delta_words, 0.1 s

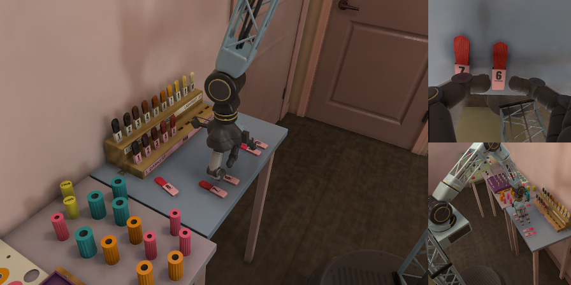R 65 631 711, 8 100 0, 49 -4 87, 24, tips 0 -24 158, 30 122 159, 0 23 161, -30 124 157. Camera 1464, 3 60 80, 100 -5 0

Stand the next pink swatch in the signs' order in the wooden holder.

R down 3 tipaway 0t500500500i500503497m500500500r500500501
